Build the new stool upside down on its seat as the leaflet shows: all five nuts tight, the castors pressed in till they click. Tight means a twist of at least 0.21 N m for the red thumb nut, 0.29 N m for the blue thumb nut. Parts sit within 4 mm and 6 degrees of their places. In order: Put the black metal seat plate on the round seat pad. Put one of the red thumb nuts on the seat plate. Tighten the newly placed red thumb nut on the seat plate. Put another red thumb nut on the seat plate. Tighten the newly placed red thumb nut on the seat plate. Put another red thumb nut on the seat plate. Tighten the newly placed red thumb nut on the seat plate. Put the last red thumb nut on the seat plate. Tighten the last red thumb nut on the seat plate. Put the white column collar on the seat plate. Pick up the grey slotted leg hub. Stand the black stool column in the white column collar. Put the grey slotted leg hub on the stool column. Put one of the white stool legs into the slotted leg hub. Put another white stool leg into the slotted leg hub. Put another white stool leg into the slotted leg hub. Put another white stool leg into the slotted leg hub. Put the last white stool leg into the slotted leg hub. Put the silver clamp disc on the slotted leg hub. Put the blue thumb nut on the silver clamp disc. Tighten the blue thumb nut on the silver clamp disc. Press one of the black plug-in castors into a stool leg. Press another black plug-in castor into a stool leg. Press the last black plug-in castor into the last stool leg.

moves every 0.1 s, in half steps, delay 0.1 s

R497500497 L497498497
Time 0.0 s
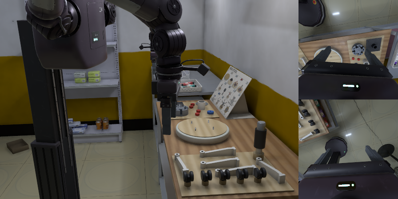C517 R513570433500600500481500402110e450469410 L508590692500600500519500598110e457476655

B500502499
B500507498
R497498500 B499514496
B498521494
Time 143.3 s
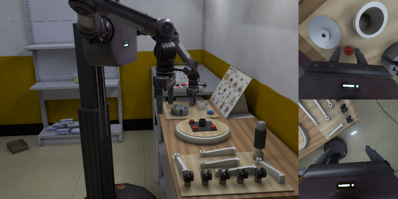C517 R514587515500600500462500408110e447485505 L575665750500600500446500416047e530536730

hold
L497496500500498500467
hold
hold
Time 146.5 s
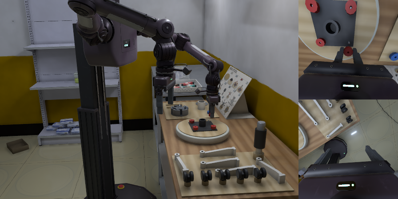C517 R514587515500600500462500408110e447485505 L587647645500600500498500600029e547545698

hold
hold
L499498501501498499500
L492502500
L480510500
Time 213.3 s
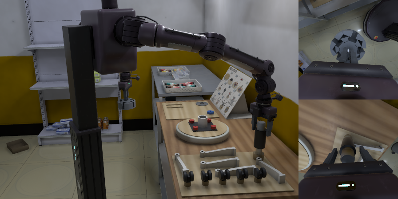C517 R624635554500600500546500411072e560533533 L458639706500600500467500406009e402520706

R499514499
hold
hold
R494498497500500500460
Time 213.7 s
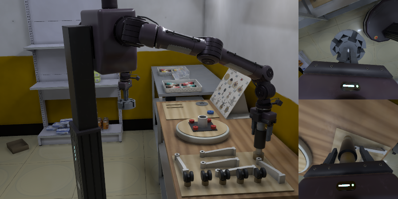C517 R625639554500600499546500411072e559536538 L458639706500600500467500406009e402520706

R494498497500500500460
R496498499500500500460
hold
R494498497
R494498497500500500460
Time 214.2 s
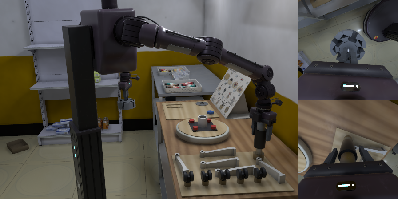C517 R625639554500600499546500411064e559536538 L458639706500600500467500406009e402520706

R496498496500500500460
R496498496500500500490
R496498496501500499490
R496498496500500500490
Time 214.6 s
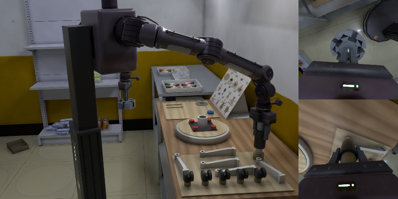C517 R624639554500600500546500411049e559536538 L458639706500600500467500406009e402520706

R497498497500500500500
hold
hold
hold
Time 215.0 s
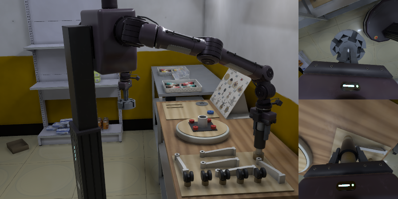C517 R624639554500600500546500411049e559536538 L458639706500600500467500406009e402520706

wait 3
R496498496
hold
hold
R496472496
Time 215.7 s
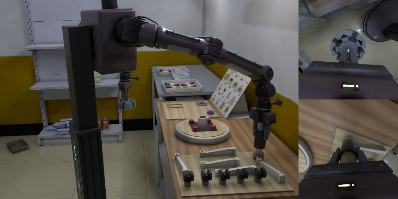C517 R624639554500600500546500411049e559536537 L458639706500600500467500406009e402520706

R496448496
R496430496
R493420501e506450472
R480420523500498500500e506452477
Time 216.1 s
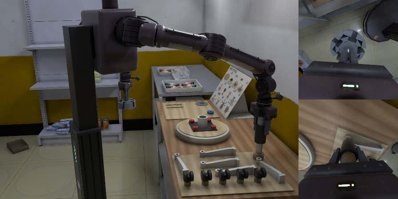C517 R624631554500600500546500411049e560530531 L458639706500600500467500406009e402520706

R465426550500494500500e503458483
R449440577500492500500e503472494
R439452592500492500500e503480508
R432468599501492501500e504480524
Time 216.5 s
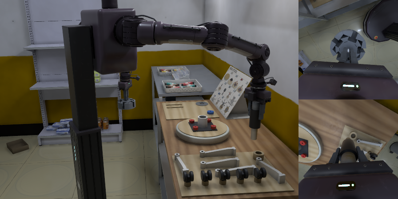C517 R618616564500600499549499413049e560521524 L458639706500600500467500406009e402519706

R432476602501490501500e507478541
R432484599500490500500e507484549
R434486601500490500500e506484559 Le504504501
R432492599501490501500e504486566
